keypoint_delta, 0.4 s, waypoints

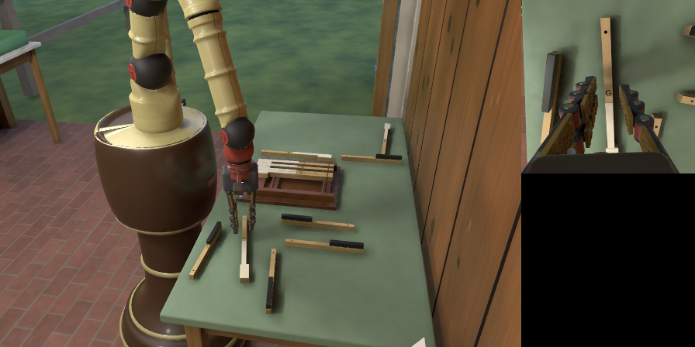R -73 761 992, 0 100 0, 100 0 2, 29. Base. Camera 1640, -2 52 85, 100 3 0

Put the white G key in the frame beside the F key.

R500531500 B500500500
